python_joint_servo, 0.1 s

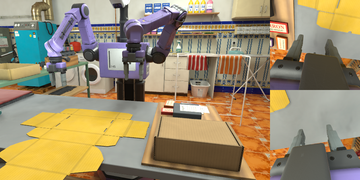R joints 165 1 -5 119 15 -54 8, 432 -281 924, 0 0 -100, 0 -100 0, 57. L joints 150 24 33 97 -13 -84 59, 502 177 996, 0 0 -100, 0 -100 0, 58. Torso joints 654. Base. Camera 1299 374 1166, -94 -22 -27, -23 97 0
right.servo_j([2.885, 0.018, -0.095, 2.077, 0.257, -0.945, 0.148])
right.gripper.move(0.057)
left.servo_j([2.618, 0.417, 0.572, 1.698, -0.219, -1.467, 1.036])
left.gripper.move(0.058)
torso.move(0.654)
base.move(0.000, 0.000, 0.000)

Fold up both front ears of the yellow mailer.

right.servo_j([2.701, -0.014, -0.030, 1.926, 0.275, -0.904, 0.182])
right.gripper.move(0.031)
left.servo_j([2.511, 0.408, 0.537, 1.728, -0.345, -1.295, 1.003])
left.gripper.move(0.031)
